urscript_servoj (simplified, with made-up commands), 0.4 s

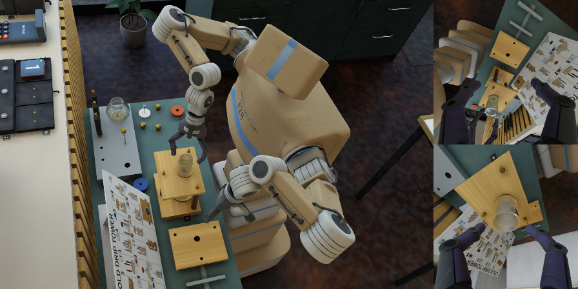R joints 118 5 -93 120 -67 4 66, 310 1 248, 20 28 -94, -81 59 0, 73, tips 0 -45 146, 0 45 147. L joints 144 48 -107 135 -71 36 25, 288 242 317, 7 -16 -98, 92 40 0, 90, tips 0 54 146, 0 -53 147. Torso joints 463. Base. Camera 614 665 1436, -29 -47 -83, -93 35 13
right: servoj([2.0667, 0.0913, -1.6244, 2.1027, -1.1607, 0.0704, 1.1498])
right: rq_move(107)
right: set_thumb([0.000, -0.045, 0.146])
right: set_index([0.000, 0.045, 0.147])
left: servoj([2.5144, 0.8462, -1.8660, 2.3575, -1.2317, 0.6324, 0.4346])
left: rq_move(72)
left: set_thumb([0.000, 0.054, 0.146])
left: set_index([0.000, -0.053, 0.147])
set_torso([0.463])
set_base([0.000, 0.000, 0.0000])

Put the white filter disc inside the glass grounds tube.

right: servoj([2.0740, 0.0928, -1.6175, 2.0960, -1.1637, 0.0844, 1.1461])
left: servoj([2.5140, 0.8459, -1.8664, 2.3566, -1.2319, 0.6321, 0.4338])
left: set_index([0.000, -0.054, 0.147])
